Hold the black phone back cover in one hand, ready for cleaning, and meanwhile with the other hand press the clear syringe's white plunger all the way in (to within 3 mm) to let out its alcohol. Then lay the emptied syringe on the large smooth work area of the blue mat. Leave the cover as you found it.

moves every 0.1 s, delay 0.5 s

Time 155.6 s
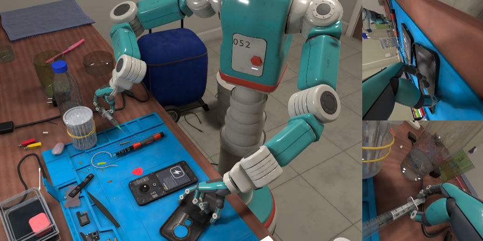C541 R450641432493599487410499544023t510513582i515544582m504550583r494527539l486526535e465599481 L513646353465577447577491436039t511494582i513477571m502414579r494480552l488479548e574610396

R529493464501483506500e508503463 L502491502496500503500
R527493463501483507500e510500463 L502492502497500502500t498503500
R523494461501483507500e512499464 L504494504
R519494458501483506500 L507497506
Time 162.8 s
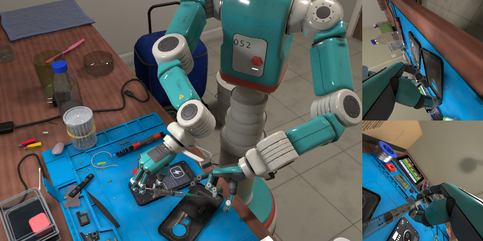C541 R486629356473593476422465448023t510513582i515544582m504550583r494527539l486526535e498597427 L518639356459568439577491437045t510501582i513477571m502414579r494480552l488479548e587614397

R493499503 L496501501502500499500
R485500503 L492502499504500498500
R482500503 L488503498506500496500
R483500503 L486504497506500495500
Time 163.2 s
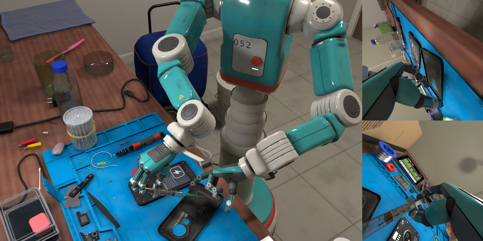C541 R486629356473593476422465448023t510513582i515544582m504550583r494527539l486526535e498597427 L518639356459568439577491437047t510503582i513477571m502414579r494480552l488479548e587614397

R489500503 L488506498505500496500
L492507500504500497500
L497507501
L500506502
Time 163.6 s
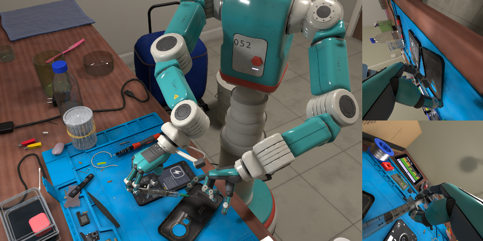C541 R480629356473594477422465448023t510513582i515544582m504550583r494527539l486526535e496597427 L515641354462574444577492436047t510503582i513477571m502414579r494480552l488479548e582612396

L501505502
L501504503
hold
hold
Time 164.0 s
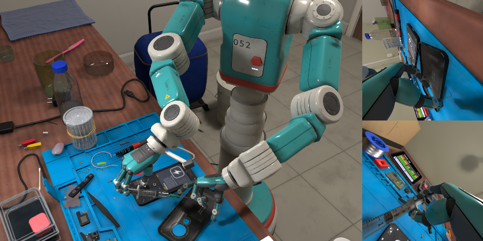C541 R478629356473593476422465448023t510513582i515544582m504550583r494527539l486526535e496597428 L512645353464577448576492436047t510503582i513477571m502414579r494480552l488479548e574610396

hold
Lt500501500
hold
R501498503
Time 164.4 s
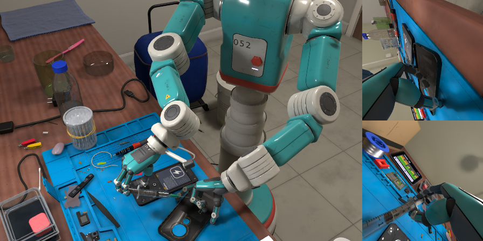C541 R478629356473593476422465448023t510513582i515544582m504550583r494527539l486526535e496597428 L512646354464577448576492436048t510503582i513477571m502414579r494480552l488479548e573610396

hold
L502498503t500499500
R501499503
hold
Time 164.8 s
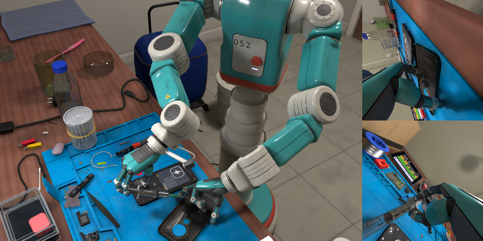C541 R478629356473593476422465448023t510513582i515544582m504550583r494527539l486526535e496597428 L512646354464577448576492436048t510503582i513477571m502414579r494480552l488479548e573610396

hold
Lt500496500m500504502
Lt500495500
Lt500495500m500504502
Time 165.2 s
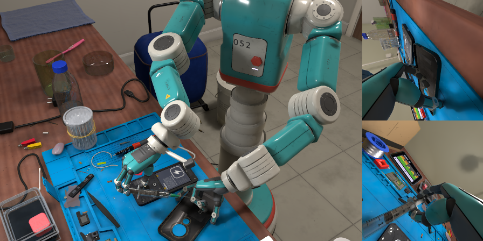C541 R479629355473593476422465448023t510513582i515544582m504550583r494527539l486526535e496597428 L512646354464577448577492436047t510502582i513477571m502414579r494480552l488479548e574611396

Lt500496500m500504502
Lt500494500m501504502
Lt500493500
Lt500492500
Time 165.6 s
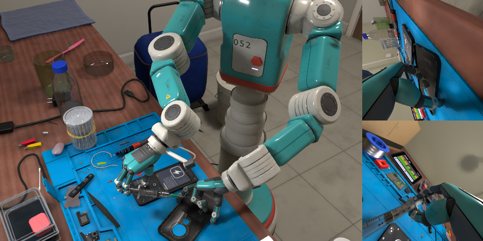C541 R479629356473593476422465448023t510513582i515544582m504550583r494527539l486526535e496597428 L512646354464577448576492436043t510499582i513477571m502417580r494480552l488479548e574611396

Lt500491499
Lt501490500
hold
hold
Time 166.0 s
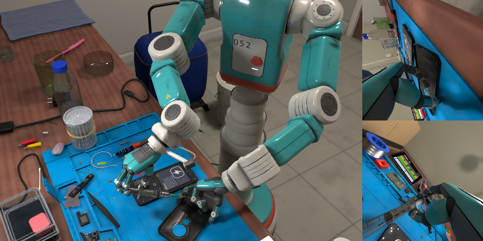C541 R479629356473593476422465448023t510513582i515544582m504550583r494527539l486526535e496597428 L512646354464577448576492436041t510497582i513477571m502417580r494480552l488479548e574611396

hold
hold
hold
hold
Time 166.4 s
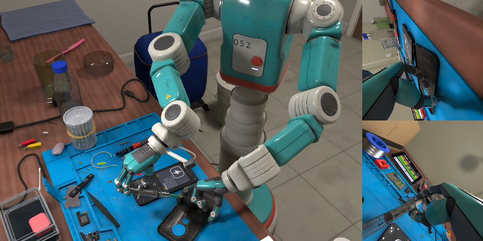C541 R479629356473593476422465448023t510513582i515544582m504550583r494527539l486526535e496597427 L512646354464577448577492436039t510496582i513477571m503416580r494480552l488479548e574611396

hold
hold
hold
hold
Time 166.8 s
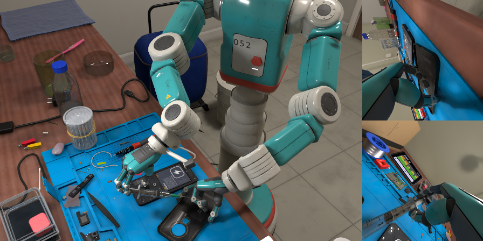C541 R479629356473593476422465448023t510513582i515544582m504550583r494527539l486526535e496597428 L512646354465577448577492436039t510496582i513477571m503416580r494480552l488479548e574611396

hold
hold
hold
hold
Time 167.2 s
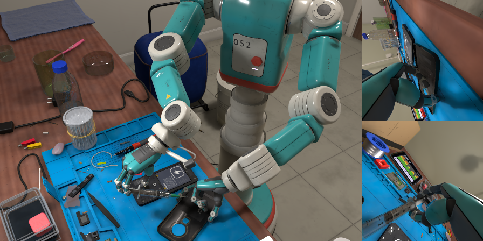C541 R479629356473593476422465448023t510513582i515544582m504550583r494527539l486526535e496597428 L512646354465577448577492436039t510496582i513477571m503416580r494480552l488479548e574611396

hold
hold
hold
hold
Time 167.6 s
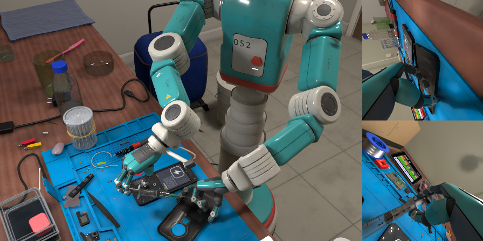C541 R479629356473593476422465448023t510513582i515544582m504550583r494527539l486526535e496597428 L512646354465577448577492436039t510496582i513477571m503416580r494480552l488479548e574611396

hold
hold
hold
hold
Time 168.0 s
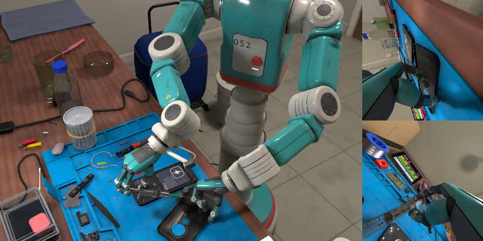C541 R479629356473593476422465448023t510513582i515544582m504550583r494527539l486526535e496597428 L512646354465577448577492436039t510496582i513477571m503416580r494480552l488479548e574611396

hold
hold
hold
hold
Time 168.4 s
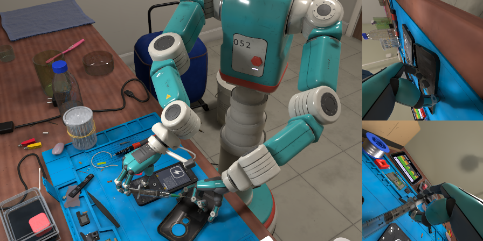C541 R479629356473593476422465448023t510513582i515544582m504550583r494527539l486526535e496597428 L512646354465577448577492436039t510496582i513477571m503416580r494480552l488479548e574611396

hold
hold
hold
hold
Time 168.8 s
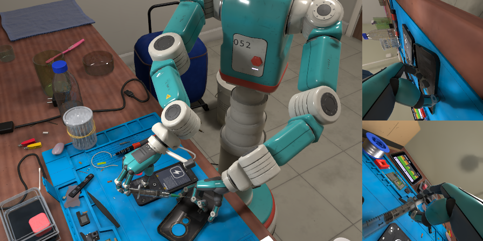C541 R479629356473593476422465448023t510513582i515544582m504550583r494527539l486526535e496597428 L512646354465577448577492436039t510496582i513477571m503416580r494480552l488479548e574611396

hold
hold
hold
hold
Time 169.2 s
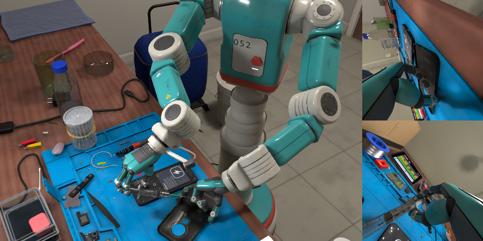C541 R479629356473593476422465448023t510513582i515544582m504550583r494527539l486526535e496597428 L512646354465577448577492436039t510496582i513477571m503416580r494480552l488479548e574611396

hold
hold
L500498502
L500497503499500501500
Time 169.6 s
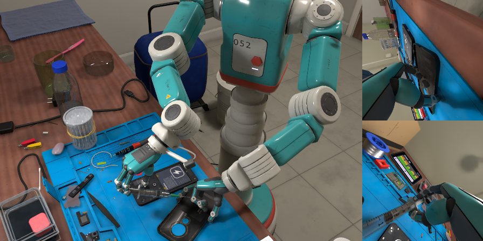C541 R479629356473593476422465448023t510513582i515544582m504550583r494527539l486526535e496597428 L512646354465577448577492436039t510496582i513477571m503416580r494480552l488479548e574611396

L501495503498500502500
L502493502496500503500
L501492502495500503500
L500491504495500504500
